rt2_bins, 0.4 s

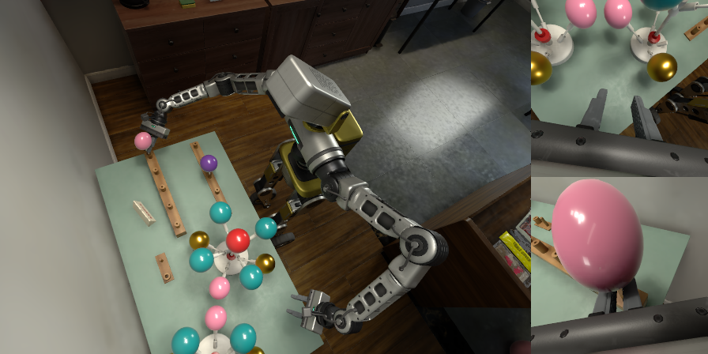R 622 -302 123, 59 60 -54, 72 -70 1, 10. L 277 504 259, 41 -37 -84, -67 -74 0, 36. Base. Camera 508 417 1207, -29 -36 -89, -92 35 16

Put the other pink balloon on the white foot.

0 127 131 158 128 126 132 255 128 128 128 128 128 128 172 128 128 128
